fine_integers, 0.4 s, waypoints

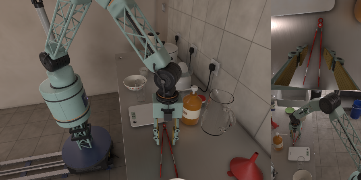R 617 -588 942, -2 -8 -100, 98 -22 0, 60. Camera 455 -1048 1585, 7 81 -58, 99 -14 -8
61707,-58833,94223,24133,19260,-1065,5953

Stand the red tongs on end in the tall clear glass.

61712,-58829,94236,24072,19338,-1065,2272
